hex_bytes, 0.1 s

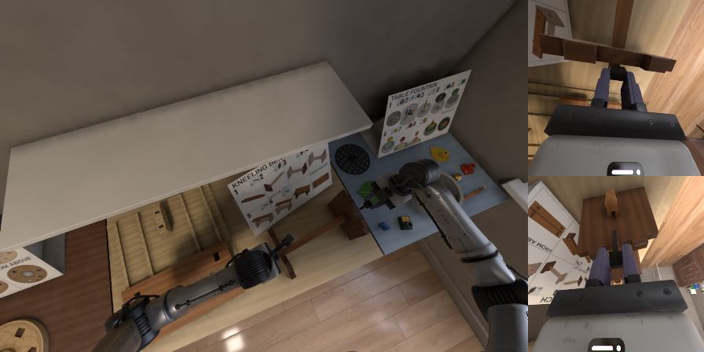R 364 669 205, -31 94 -17, 47 0 -88, 21. L 25 720 29, 32 93 17, 46 0 -89, 21. Base. Head -5 66. Camera 890, 0 91 41, 100 0 0

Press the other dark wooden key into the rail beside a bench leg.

8347F98A88077EF815FFF800800800800800800FFF800800800800800
